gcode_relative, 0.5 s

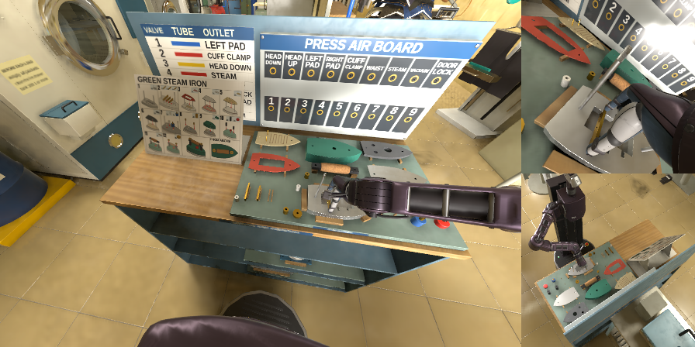R 465 -121 53, 2 10 -99, 100 4 3, 45, tips 13 -6 104, 13 66 108, 5 38 52, -8 36 47, -18 35 43. Base. Head 14 50. Camera 122 17 516, 63 16 -76, 25 -97 0

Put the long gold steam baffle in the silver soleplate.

G91 G1 X-6.0 Y0.2 Z8.2 A-1.4 B0.3 C0.7 S59.2
M100 (thumb) -0.3 -21.8 -3.2
M100 (index) -0.2 21.4 -3.9
M100 (middle) 0.1 -0.5 7.5
M100 (ring) 0.1 -2.4 7.3
M100 (little) 0.6 -2.1 7.0
